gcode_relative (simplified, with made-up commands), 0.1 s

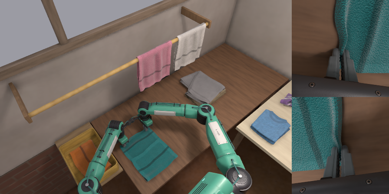R 688 -197 15, -10 6 -99, 100 -2 -10, 5. L 685 -12 15, -10 -5 -99, -99 -2 10, 5. Base. Camera 50 234 1258, 53 -37 -76, -61 -79 -4

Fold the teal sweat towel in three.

T1 G91 G1 X0.0 Y0.0 Z0.0 A0.0 B0.0 C0.0 S3.2
T2 G91 G1 X0.0 Y0.0 Z0.0 A0.0 B0.0 C0.0 S3.9
